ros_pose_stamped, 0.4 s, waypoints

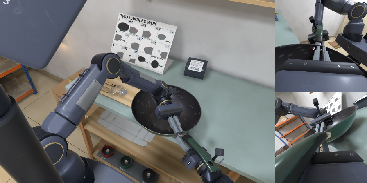R 419 -122 68, 48 88 -1, 79 -44 -44, 7. L 440 -100 87, -63 -75 -22, -78 61 13, 8. Base. Camera -63 -209 746, 63 39 -67, 52 -85 0
right_pose: {position: {x: 0.4192, y: -0.1219, z: 0.0676}, orientation: {x: -0.676, y: -0.214, z: -0.511, w: 0.486}}
right_gripper: {position: 0.0071}
left_pose: {position: {x: 0.4404, y: -0.1001, z: 0.0871}, orientation: {x: 0.377, y: -0.685, z: 0.224, w: 0.581}}
left_gripper: {position: 0.0082}
base: {forward: 0.0000, left: 0.0000, turn_left: 0.000}

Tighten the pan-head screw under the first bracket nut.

right_pose: {position: {x: 0.4213, y: -0.1183, z: 0.0696}, orientation: {x: -0.672, y: -0.238, z: -0.539, w: 0.450}}
right_gripper: {position: 0.0001}
left_pose: {position: {x: 0.4363, y: -0.1042, z: 0.0851}, orientation: {x: 0.302, y: -0.718, z: 0.268, w: 0.567}}
left_gripper: {position: 0.0001}
